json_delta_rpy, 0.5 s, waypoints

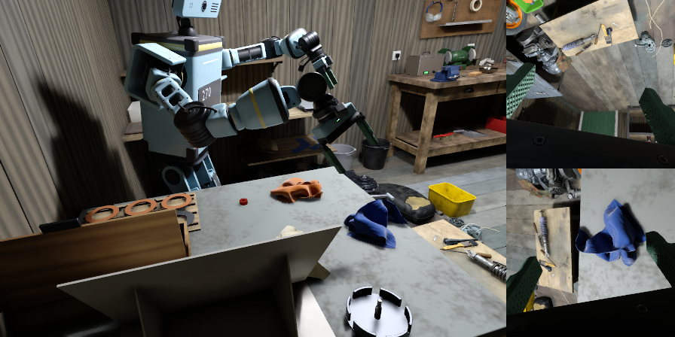R 644 -454 254, 57 -4 -82, -66 -63 -42, 110. L 588 195 322, 52 -8 -85, 14 99 -1, 110. Base. Camera 567 -1200 558, -23 88 -42, 97 23 -7

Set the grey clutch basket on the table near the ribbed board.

{"right": {"position": {"x": -45.8, "y": -103.3, "z": -24.0}, "rotation": {"roll": -31.0, "pitch": 2.8, "yaw": -17.4}}, "left": {"position": {"x": 0.1, "y": -0.1, "z": -0.6}, "rotation": {"roll": -0.1, "pitch": 0.1, "yaw": 0.0}}}
